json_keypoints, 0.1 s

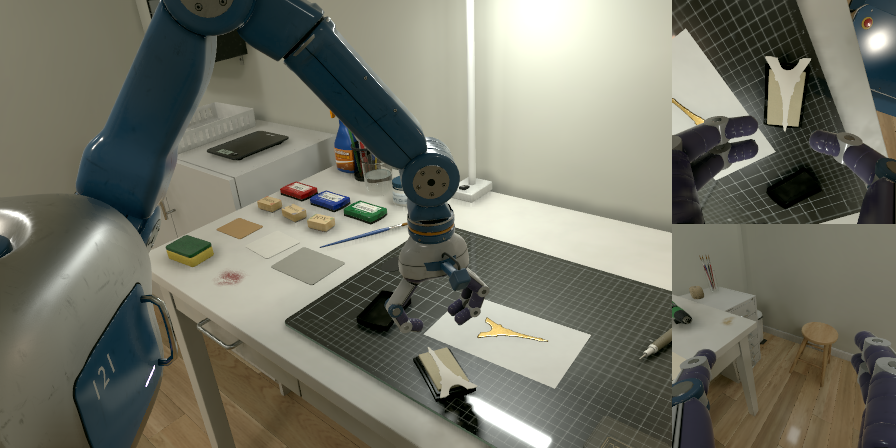R 595 -407 189, 91 -32 -27, -30 -95 10, 126, tips 0 -75 146, 12 74 147, -12 74 147. L 498 232 93, 1 0 -100, -96 -27 -1, 43, tips 0 30 131, 12 -29 131, -12 -30 131. Camera 421 -389 579, -7 89 -45, 99 1 -12
{"right": {"points": [486.1, -368.5, 221.5, 617.3, -337.6, 181.7, 572.8, -476.1, 196.2], "thumb": [0.0, -74.9, 145.6], "index": [11.5, 73.6, 146.7], "middle": [-11.5, 73.6, 146.7]}, "left": {"points": [496.6, 231.6, 212.8, 467.7, 223.4, 92.4, 528.3, 240.3, 93.2], "thumb": [0.0, 30.5, 130.7], "index": [11.5, -29.4, 130.9], "middle": [-11.5, -29.8, 130.9]}}

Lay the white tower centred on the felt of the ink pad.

{"right": {"points": [486.1, -368.1, 221.3, 617.2, -337.4, 181.3, 572.6, -475.8, 196.0]}, "left": {"points": [497.9, 232.1, 244.6, 447.0, 217.8, 124.2, 550.6, 246.8, 125.0], "thumb": [0.0, 55.7, 145.1], "index": [11.5, -60.7, 146.6], "middle": [-11.5, -60.5, 146.7]}}
